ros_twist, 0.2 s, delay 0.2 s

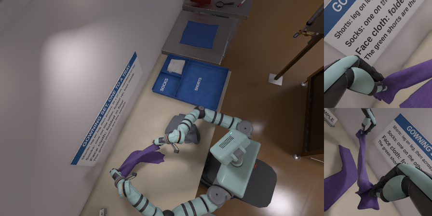R 591 138 173, 22 13 -97, 83 49 26, 0, tips 9 39 103, 16 30 100, 3 46 107. L 730 412 174, 26 -1 -97, -96 6 -26, 0, tips 13 -31 105, 18 -43 106, 3 -41 105. Base. Camera 390 227 1213, 27 -29 -92, -87 -49 -10

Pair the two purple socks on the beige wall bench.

right_twist: {linear: {x: 0.013, y: 0.002, z: 0.001}, angular: {x: 0.00, y: 0.00, z: 0.00}}
right_gripper: {position: 0.000}
right_thumb: {thumb_x: 0.000, thumb_y: 0.000, thumb_z: 0.000}
right_index: {index_x: 0.000, index_y: 0.000, index_z: 0.000}
right_middle: {middle_x: 0.000, middle_y: 0.000, middle_z: 0.000}
left_twist: {linear: {x: 0.019, y: -0.005, z: 0.000}, angular: {x: 0.00, y: -0.02, z: 0.00}}
left_gripper: {position: 0.000}
left_thumb: {thumb_x: 0.000, thumb_y: 0.000, thumb_z: 0.000}
left_index: {index_x: 0.000, index_y: 0.000, index_z: 0.000}
left_middle: {middle_x: 0.000, middle_y: 0.000, middle_z: 0.000}
cmd_vel: {linear: {x: 0.000, y: 0.000}, angular: {z: 0.00}}
